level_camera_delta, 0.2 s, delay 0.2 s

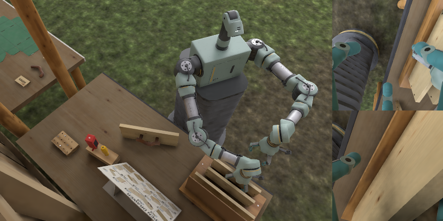R 415 1302 342, 0 100 0, -64 0 -77, 89, tips 0 -53 147, 46 27 146, -45 26 147. L 520 1167 447, -1 100 -1, 7 -1 -100, 90, tips 0 53 146, 46 -27 147, -46 -26 146. Base. Camera 2141, 2 86 52, 100 -2 0

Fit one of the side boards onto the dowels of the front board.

R502513502500500500501t500500500i500500501m500500500 L500500500500500500501t500500500i500500500m500500500 B500500500
